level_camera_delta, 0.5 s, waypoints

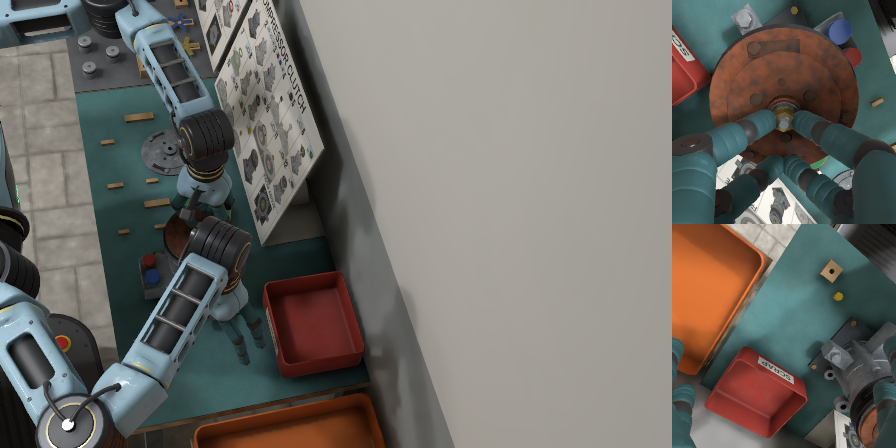R -11 1317 686, 0 100 0, -78 0 63, 112, tips 19 -74 126, 19 74 126, -19 74 126, -19 -74 126. L -47 1352 905, 0 100 0, -96 0 29, 9, tips 18 13 130, 19 -13 131, -19 -6 130, -19 6 131. Base. Camera 1553, 11 82 55, 99 -13 0

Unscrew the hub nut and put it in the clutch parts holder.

R500500500t500500500i500501499m500500499r500500500 L484501497501395500491t501491497i500513495m500513494r500487494 B500500500
